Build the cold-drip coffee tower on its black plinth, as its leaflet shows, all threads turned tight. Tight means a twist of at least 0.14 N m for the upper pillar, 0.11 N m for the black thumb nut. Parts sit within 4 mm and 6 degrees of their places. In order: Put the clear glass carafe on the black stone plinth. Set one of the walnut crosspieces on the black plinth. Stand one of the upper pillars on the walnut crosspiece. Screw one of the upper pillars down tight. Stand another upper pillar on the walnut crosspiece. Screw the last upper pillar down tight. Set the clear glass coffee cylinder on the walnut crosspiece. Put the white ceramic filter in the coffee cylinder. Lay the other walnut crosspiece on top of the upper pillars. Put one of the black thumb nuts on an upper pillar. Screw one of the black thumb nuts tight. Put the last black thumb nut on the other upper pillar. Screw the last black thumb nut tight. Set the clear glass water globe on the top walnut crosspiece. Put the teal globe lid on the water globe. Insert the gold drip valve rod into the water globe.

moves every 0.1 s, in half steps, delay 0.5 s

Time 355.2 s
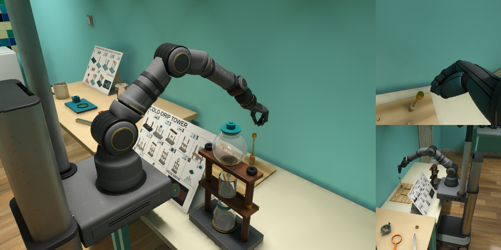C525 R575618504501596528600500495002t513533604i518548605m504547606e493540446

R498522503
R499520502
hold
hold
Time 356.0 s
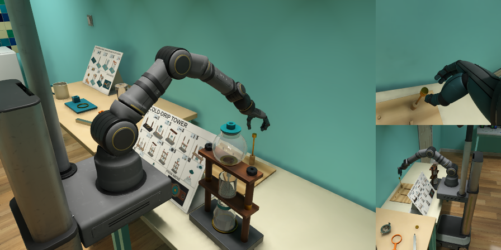C525 R574624505501596528600500495038t513514605i518565605m504565605e493542448

R500550514
R500548514
R502532508
hold
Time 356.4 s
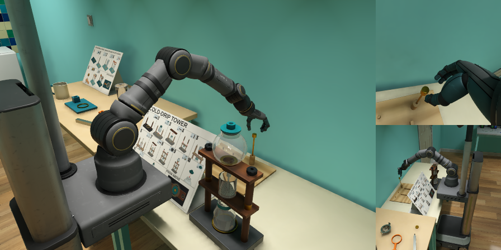C525 R574626505501596528600500495038t513514605i518565605m504565605e493543449

hold
hold
hold
Rt500508500i500495500m500495500
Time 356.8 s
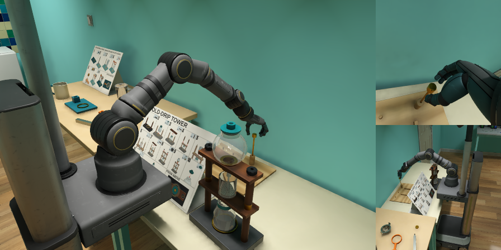C525 R574633507501596528600500495038t513514605i518565605m504565605e494547452

hold
Rt500508499i500495500m500495500
Rt500506499i500494500m500495500
Rt500505500i500495500m500495500
Ri500494500m500495500
Rt500503500i500494500m500495500
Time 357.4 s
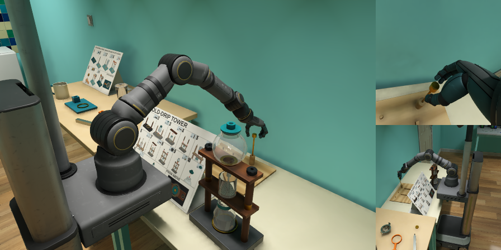C525 R574634508501596528600500495036t513515605i518564605m504564605e494548453

Rt500505500i500494500m500495500
Rt500501500i500499500m500495500
Rm500495500
Rt500505499i500495499m500499500
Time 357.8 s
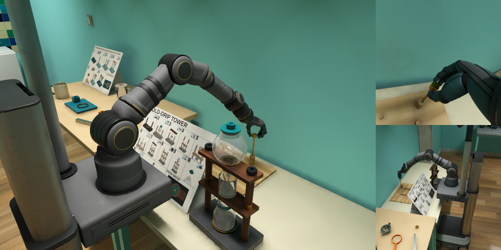C525 R574634508501596528600500495020t513524604i518557606m504557605e494548453

Rt501512496i500491497m500499498
Rt501515495i499490497m500498498
Ri499491497
R500488500t501513496m500496499
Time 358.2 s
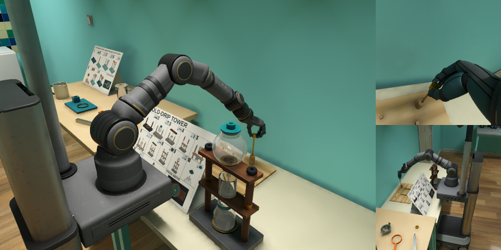C525 R574634507501596528600500495014t513525605i518553606m504551605e494548453

R500466500i500490497
R502444501
R501430503
R501428503t502514495i499489496
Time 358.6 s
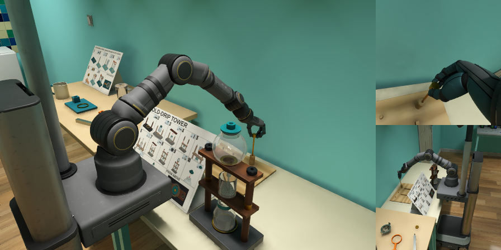C525 R574634507501596528600500495012t513527605i518551606m503551605e494548453

R501434503t502516495i498488496m500496498
R502450501t503517494i498487495m500495497
R500468500m501495498
hold
